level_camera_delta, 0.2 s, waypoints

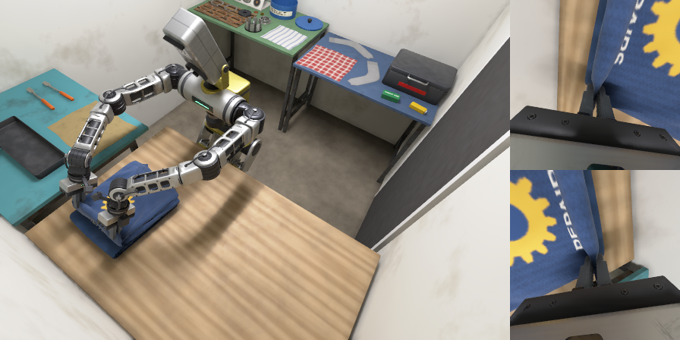R -597 963 517, -25 90 -36, -52 -44 -73, 8. L -428 963 398, -26 90 -36, 52 44 73, 8. Base. Camera 1841, 7 80 60, 100 -8 0

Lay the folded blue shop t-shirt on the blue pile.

R496505495501500499498 L495505495502500499498 B500500500
